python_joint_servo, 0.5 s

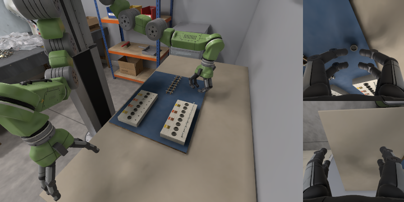R joints 48 -9 57 70 65 -144 -77, 403 -502 91, 18 0 -98, 0 100 0, 126, tips 18 -74 147, 18 74 147, -18 74 147, -18 -74 147. L joints -2 43 23 24 151 115 -65, 647 136 30, -8 -15 -98, 87 -49 0, 24, tips 18 20 130, 18 -20 131, -18 -20 131, -18 19 131. Torso joints 692. Base. Camera 708 -557 516, -35 67 -66, 90 44 -3
right.servo_j([0.831, -0.155, 0.998, 1.224, 1.137, -2.518, -1.342])
right.gripper.move(0.126)
right.move_thumb(0.018, -0.074, 0.147)
right.move_index(0.018, 0.074, 0.147)
right.move_middle(-0.018, 0.074, 0.147)
right.move_ring(-0.018, -0.074, 0.147)
left.servo_j([-0.037, 0.745, 0.399, 0.419, 2.634, 2.010, -1.138])
left.gripper.move(0.024)
left.move_thumb(0.018, 0.020, 0.130)
left.move_index(0.018, -0.020, 0.131)
left.move_middle(-0.018, -0.020, 0.131)
left.move_ring(-0.018, 0.019, 0.131)
torso.move(0.692)
base.move(0.000, 0.000, 0.000)

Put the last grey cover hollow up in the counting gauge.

left.servo_j([-0.040, 0.780, 0.329, 0.411, 2.667, 1.946, -1.108])
left.move_ring(-0.018, 0.019, 0.130)
